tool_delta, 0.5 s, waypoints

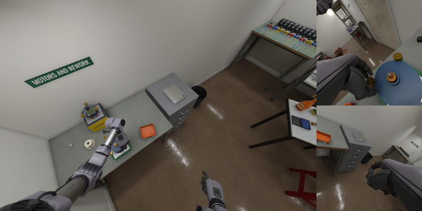R 260 772 -77, 0 100 0, 31 0 95, 0, tips 32 78 94, 26 110 121, 5 41 64, -11 37 59, -27 36 54. L -277 915 179, 0 100 1, -48 -1 88, 31, tips 15 -24 125, 23 -70 126, 5 -70 125, -11 -40 66, -27 -38 59. Base. Camera 1019, 0 87 50, 100 0 0

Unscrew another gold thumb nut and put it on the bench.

R500500500500500500500t500500500i500500500m500499500r500500500l500500500 L499499499501501543501t500500500i500500500m500500500r500500500l500500499 B500500500
